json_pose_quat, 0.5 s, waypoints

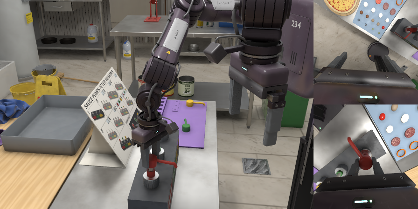R 553 0 1003, 1 1 -100, 83 56 1, 36. L 454 344 1297, 0 0 -100, 0 -100 0, 110. Base. Camera 774 817 1601, -26 -86 -44, -96 29 -2
{"right": {"position": [0.553, 0.000, 1.003], "rotation": [0.002, 0.470, 0.883, 0.005], "gripper": 0.036}, "left": {"position": [0.454, 0.344, 1.297], "rotation": [0.001, 1.000, 0.000, 0.000], "gripper": 0.110}, "base": [0.000, 0.000, 0.000]}

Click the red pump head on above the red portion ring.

{"right": {"position": [0.552, -0.001, 0.983], "rotation": [-0.001, 0.468, 0.884, 0.001], "gripper": 0.025}, "left": {"position": [0.456, 0.344, 1.296], "rotation": [0.000, 1.000, 0.000, 0.000]}}
